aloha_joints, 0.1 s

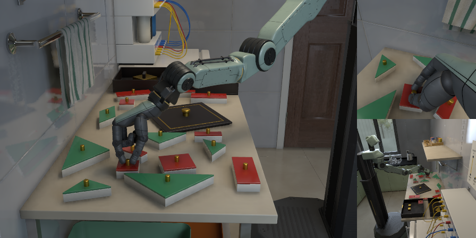R joints -48 52 42 -20 -55 67, 668 612 847, 3 41 -91, 100 -8 0, 1, tips 19 40 148, 23 67 150, 8 53 82, -13 48 73. Torso joints 572. Base. Camera 415 1610 1332, 10 -93 -34, -99 -11 0
[-0.842, 0.901, 0.735, -0.353, -0.958, 1.169, 0.01, 0.019, 0.040, 0.148, 0.023, 0.067, 0.150, 0.008, 0.053, 0.082, -0.013, 0.048, 0.073, 0.572, 0.000, 0.000, 0.000]

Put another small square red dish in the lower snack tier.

[-0.842, 0.901, 0.736, -0.353, -0.959, 1.169, 0.00, 0.021, 0.048, 0.146, 0.024, 0.058, 0.147, 0.008, 0.053, 0.078, -0.013, 0.049, 0.070, 0.572, 0.000, 0.000, 0.000]
